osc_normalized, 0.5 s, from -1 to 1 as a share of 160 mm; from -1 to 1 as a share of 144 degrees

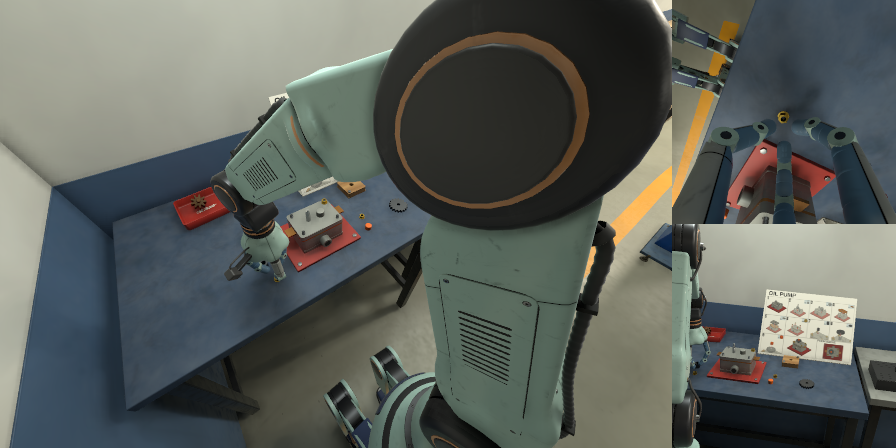R 376 126 48, 0 0 -100, 100 1 0, 22, tips 0 -19 147, 16 9 147, -16 10 147. Camera 47 168 554, 55 -36 -76, -55 -84 0

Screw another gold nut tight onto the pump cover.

[-0.002, 0.011, -0.025, 0.000, -0.001, 0.035, 0.69, 0.000, 0.000, 0.000, 0.000, 0.000, 0.000, 0.000, 0.000, 0.000]
